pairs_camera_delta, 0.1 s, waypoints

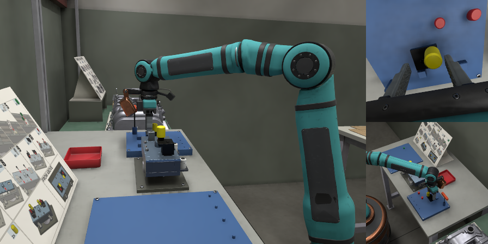R -133 29 1122, -3 97 23, 19 23 -95, 62. Camera 1241, 3 -97 -23

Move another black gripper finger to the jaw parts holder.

position x=+3 y=-44 z=-14 rotation rx=+0.2 ry=-0.3 rz=+0.1
